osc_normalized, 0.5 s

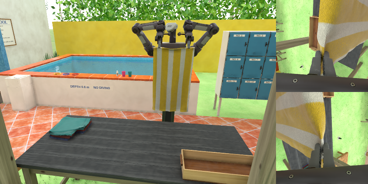R 477 -126 717, 66 0 -75, 75 0 66, 4. L 476 134 716, 66 0 -75, -75 0 -66, 5. Base. Camera 2204 -55 898, -93 -15 -34, -15 99 -1

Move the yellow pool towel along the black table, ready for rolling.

[-0.067, -0.007, -0.458, -0.008, 0.325, -0.002, 0.93, -0.065, 0.001, -0.458, 0.005, 0.323, 0.003, 0.92, 0.000, 0.000, 0.000]
